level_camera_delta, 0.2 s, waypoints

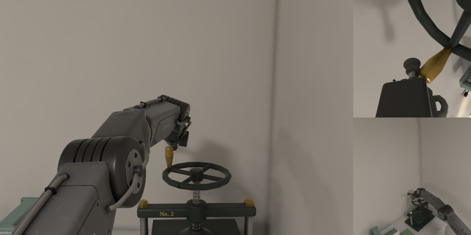R -11 285 971, 2 64 77, -22 75 -62, 40. Camera 630, 0 20 98, 100 1 0

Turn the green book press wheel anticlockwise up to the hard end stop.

R483502474480504502500
